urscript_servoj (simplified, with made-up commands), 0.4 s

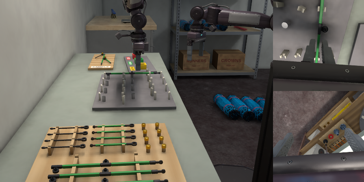R joints -17 5 -15 114 1 -97 15, 352 -149 81, 0 0 -100, 0 100 0, 110. L joints 67 32 -97 81 -68 -16 -3, 478 155 66, 1 0 -100, 65 -76 0, 14. Torso joints 819. Base. Camera -298 1130 412, 59 -73 -35, -78 -63 0
right: servoj([-0.2930, 0.0830, -0.2590, 1.9954, 0.0144, -1.6902, 0.2574])
right: rq_move(0)
left: servoj([1.1771, 0.5607, -1.6871, 1.4082, -1.1831, -0.2799, -0.0483])
left: rq_move(223)
set_torso([0.819])
set_base([0.000, 0.000, 0.0000])

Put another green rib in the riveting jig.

right: servoj([-0.2936, 0.0842, -0.2604, 1.9965, 0.0146, -1.6903, 0.2588])
left: servoj([1.1782, 0.7775, -1.6753, 1.6295, -1.1949, -0.3022, -0.0527])
left: rq_move(214)
set_base([0.000, 0.000, 0.0002])
